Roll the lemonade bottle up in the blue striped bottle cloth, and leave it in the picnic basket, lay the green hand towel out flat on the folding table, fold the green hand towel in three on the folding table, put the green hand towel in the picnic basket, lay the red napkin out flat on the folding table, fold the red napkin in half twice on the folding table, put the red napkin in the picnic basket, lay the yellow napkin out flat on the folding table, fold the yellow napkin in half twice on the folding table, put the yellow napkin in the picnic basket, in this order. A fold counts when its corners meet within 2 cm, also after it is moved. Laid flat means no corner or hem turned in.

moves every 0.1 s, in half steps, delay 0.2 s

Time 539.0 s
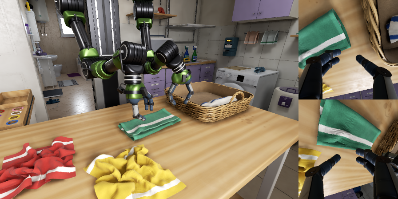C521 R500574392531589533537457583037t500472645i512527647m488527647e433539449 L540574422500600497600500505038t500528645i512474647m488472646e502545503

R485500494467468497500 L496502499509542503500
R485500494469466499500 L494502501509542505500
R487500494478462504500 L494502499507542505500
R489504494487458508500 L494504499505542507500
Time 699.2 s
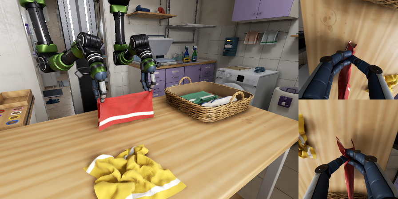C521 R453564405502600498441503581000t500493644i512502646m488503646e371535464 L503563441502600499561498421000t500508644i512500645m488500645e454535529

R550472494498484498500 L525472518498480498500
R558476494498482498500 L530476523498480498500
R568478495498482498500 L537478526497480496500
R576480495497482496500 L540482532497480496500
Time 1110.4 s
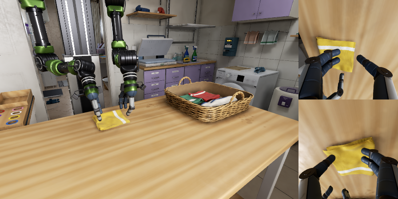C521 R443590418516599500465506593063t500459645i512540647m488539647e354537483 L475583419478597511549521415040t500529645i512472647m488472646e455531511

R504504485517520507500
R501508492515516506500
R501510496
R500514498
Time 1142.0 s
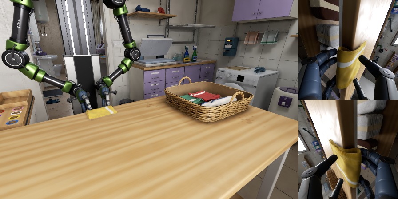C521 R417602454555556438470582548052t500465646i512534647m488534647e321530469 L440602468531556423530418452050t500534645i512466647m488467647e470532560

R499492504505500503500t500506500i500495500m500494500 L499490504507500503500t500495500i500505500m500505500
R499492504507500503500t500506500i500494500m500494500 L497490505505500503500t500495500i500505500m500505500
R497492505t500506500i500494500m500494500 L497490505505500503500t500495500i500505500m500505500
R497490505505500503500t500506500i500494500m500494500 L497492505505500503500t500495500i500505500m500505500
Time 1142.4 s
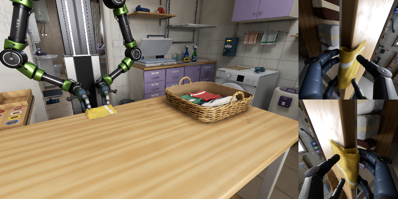C521 R417600454554559439469581550039t500472646i512528647m488528647e319529468 L439600468530559425531419450039t500528645i512472647m488472647e472531562

R497492505505500503500t500506500i500494500m500494500 L499492504507500503500t500495500i500505500m500505500
R499492504507500503500t500506500i500494500m500494500 L499492504507500503500t500495500i500505500m500505500
R499492504507500505500t500506500i500494500m500494500 L499492504507500505500t500495500i500505500m500505500
R499492504507500505500t500506500i500494500m500494500 L497492505507500505500t500495500i500505500m500505500
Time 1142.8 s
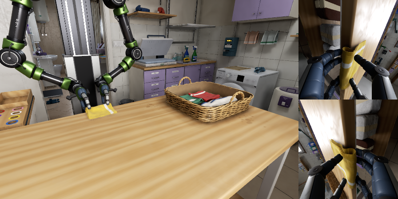C521 R416599455553561441467579553025t500479646i512521647m488521647e317529467 L439599469529561427533422447028t500522645i512478647m488478647e473530563

R497494505507500505500t500506500i500494500m500494500 L497494505507500505500t500495500i500505500m500505500
R497494505507500505500t500506500i500494500m500494500 L497496505507500505500t500495500i500505500m500505500
R499496504507500503500t500506500i500494500m500494500 L499496504507500503500t500495500i500505500m500505500
R498498502t500506500i500494500m500494500 Lt500495500i500506500m500505500
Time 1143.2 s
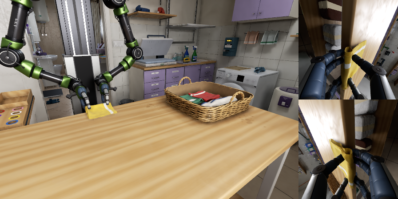C521 R416598455551565444465576556012t500486646i512515647m488515647e316528467 L439598469528565429535425444016t500516645i512483647m488483647e475530564

Rt500506499i500494499m500494499 L498498502502500502500t500495500i500506500m500505500
Rt500507499i500493499m500493499 Lt500495500i500506500m500505500
Rt500505499i500493499m500493499 Lt500495500i500506500m500506500
Rt500503499i500493499m500493499 L500500500t500495500i500506500m500506500
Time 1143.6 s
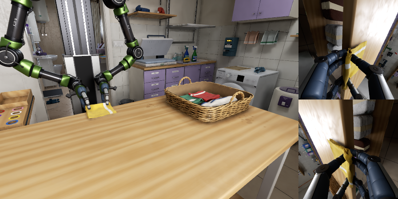C521 R416598456550567445464574558001t500491646i512509647m488509647e315527467 L438598470527567431536427442005t500511646i512489647m488489647e475529565

Ri500492498m500497498 Lt500494499i500507499m500506499
Rt500509496i500494497m500494497 Lt500498499i500508499m500508499
Rt500515493i500491495m500490495 Lt500494497i500506497m500506497
Rt500520490i500487493m500485493 Lt500487494i500510495m500510495
Rt500520490i500486493m500484493 Lt500481491i500514493m500513493
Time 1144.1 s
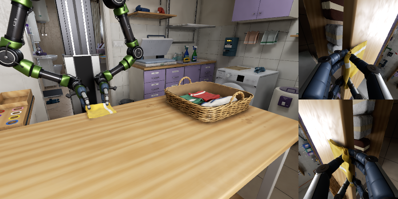C521 R416598456550567445464574558000t500490647i512506648m488508648e315527467 L438598470526568431536427442000t500509647i512493649m488492648e475529565

Lt500480490i500516492m500515493
Li500516493
Lt500481491
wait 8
R500490500 L502490500
R500480500 L502480500
R500472498 L502472500
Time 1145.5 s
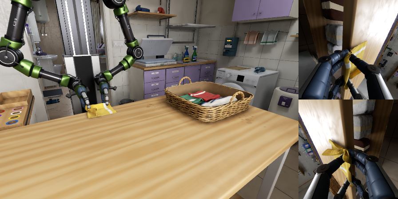C521 R416598456550567445464574558000t500492646i512506647m488508648e315527467 L438598470526568431536427442000t500509646i512493648m488493647e475529565

R502470498 L502470498
R501470496 L504470497
R503470493 L503470495
R503470493 L505470493
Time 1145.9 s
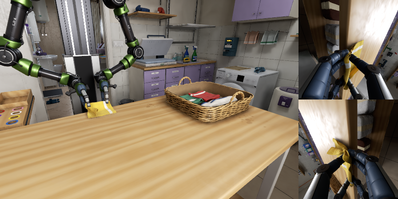C521 R416594455550567446464573558000t500492646i512506647m488508648e313527467 L438594469526568431536427442000t500508646i512493648m488493648e476529566

R505470491500500500500 L507470491
R505472491 L507470491
R506472489 L507472491
R506472489502500502500 L507472491500500500500
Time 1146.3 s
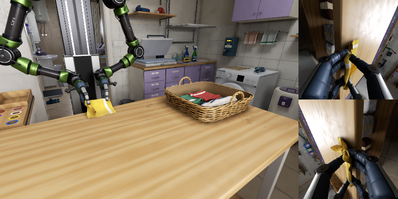C521 R417589454550567446464573558000t500492646i512506647m488508648e311526468 L439589468526568431536427442000t500508646i512493648m488493648e477528568

R508472487 L508472488
R508472487 L510472486502500502500
R508472487502500502500 L510474486
R508474487502500502500 L510476486504500501500
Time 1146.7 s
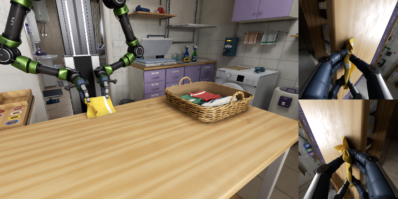C521 R418585452550568446464572559000t500492646i512506647m488508648e308525470 L440585466526568431536427442000t500508646i512493648m488493648e476527571

R510476484504500501500 L510476486505500503500
R511476482504500501500 L512476484505500503500
R509478482505500503500 L512478484505500503500
R508484487 L508484487
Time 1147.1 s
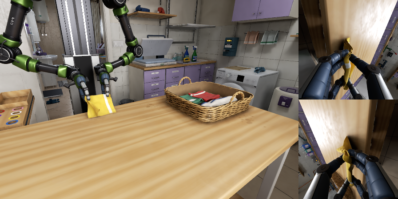C521 R419581450549570448463571560000t500492646i512506647m488508648e307524474 L442581464525570433537429440000t500508646i512493648m488493648e474527574

R503490493 L505490493
hold
R500498500
hold
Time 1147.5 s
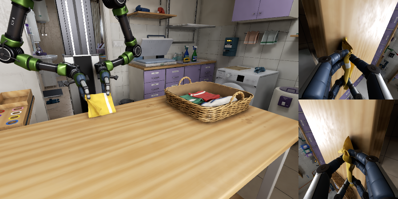C521 R421579448548571449462569561000t500492646i512506647m488508648e306524478 L443579462525571434538431439000t500508646i512493648m488493648e471527576

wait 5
R502496498t500519491
R503492493t500512494i500493496m500491496
R505490491t500497498i500505499m500503498
R505490491t500486499i500515499m500513499
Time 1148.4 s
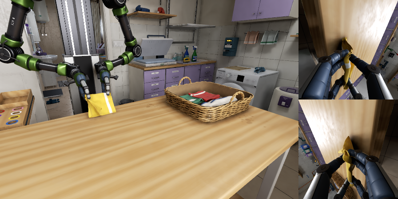C521 R421578448548571449462569561000t500492646i512506647m488508648e306524479 L443578462524571434538431439000t500508646i512493648m488493648e471527576

R503490493t500484500i500516500m500515499
R503492495t500485500i500514500
R503492495t500494500i500506500m500506500
R503494495
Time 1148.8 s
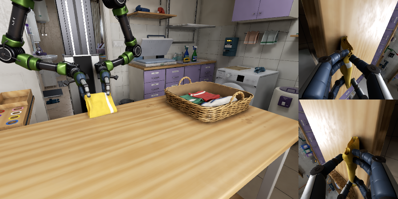C521 R422577446548571449462569561023t500479646i512519646m488519646e306524481 L443578462525571434538431439000t500508646i512494648m488493647e471527576

hold
hold
hold
hold
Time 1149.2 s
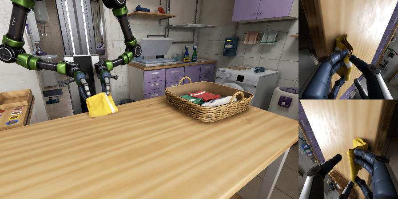C521 R422576445548571449462569561030t500475645i512523646m488523646e306524482 L443578462525571434538431439000t500508646i512494648m488493647e471527576

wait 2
R500502500509500505500
R502504498516500510500
R504504497523500514500
R504506497525500516500
R506504497527500516500
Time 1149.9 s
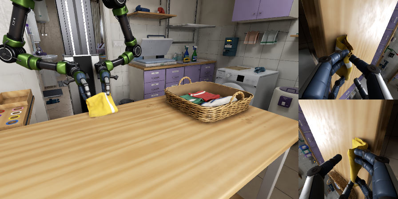C521 R422576445546574451461567563030t500476645i512523646m488523646e306525483 L443578462525571434538431439000t500508646i512494648m488493647e471527576

R504506497527500516500
R504506497527500516500
R504508499525500516500
R504508499525500516500
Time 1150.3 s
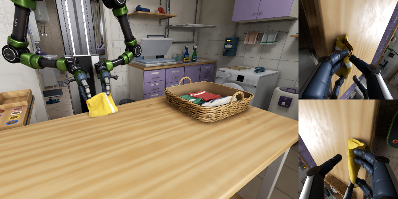C521 R423578445539584462456553572030t500476645i512523646m488523646e308526489 L443578462525571434538431439000t500508646i512494648m488493647e471527576

R504510499525500516500
R504510497527500516500
R504510497527498516500
R504508497527498516500
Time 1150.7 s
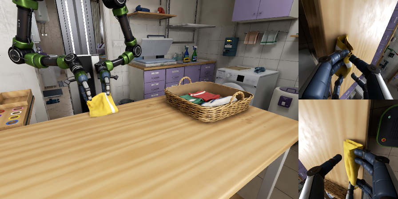C521 R423579445531591474452539579030t500476645i512523646m488523646e313528493 L443578462525571434538431439000t500508646i512494648m488493647e471527576

R504508499527498516500
R504510499527500516500
R502510498525500514500
R502506498518500511500
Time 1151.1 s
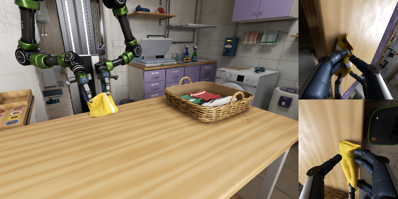C521 R423581445523597488449522583030t500476645i512523646m488523646e320530495 L443578462525571434538431439000t500508646i512494648m488493647e471527576

hold
hold
hold
R498500502
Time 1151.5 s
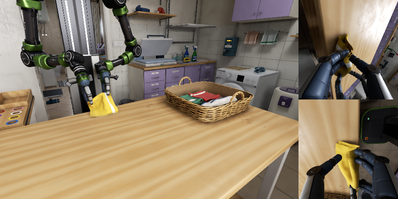C521 R424582445517599499447510585030t500476645i512523646m488523646e326532495 L443578462525571434538431439000t500508646i512494648m488493647e471527576

hold
R500500502502500500500
R500502500511500502500
R500502500519500505500
R500504500525500506500
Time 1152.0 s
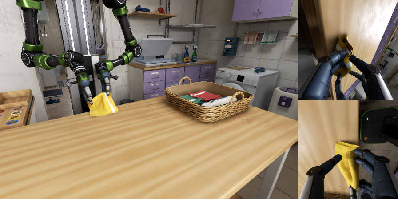C521 R424582445516599500447509585030t500476645i512523646m488523646e327532495 L443578462525571434538431439000t500508646i512494648m488493647e471527576

R500504500528500508500
R500504502530500507500
R500504502530500507500
R500506502530502509500
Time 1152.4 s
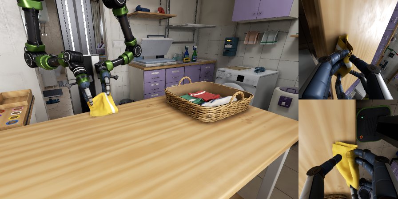C521 R424583445514598511447498585030t500476645i512523646m488523646e331534495 L443578462525571434538431439000t500508646i512494648m488493647e471527576

R500506500530502509500
R500506500530502509500
R500508502530502509500
R500508502530504507500
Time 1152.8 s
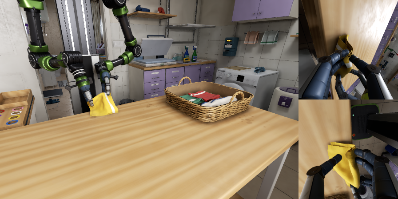C521 R424584446509596527448481584030t500476645i512523646m488523646e338535493 L443578462525571434538431439000t500508646i512494648m488493647e471527576

R500510502530504509500
R500508502530504507500
R500508502530502507500
R500506502
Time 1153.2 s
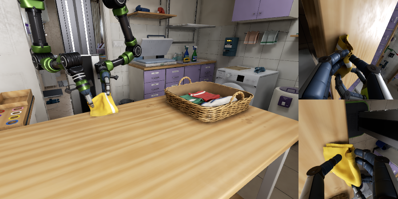C521 R424586446505590542451465580030t500476645i512523646m488523646e344536490 L443578462525571434538431439000t500508646i512494648m488493647e471527576

R498504500513500504500
hold
hold
hold
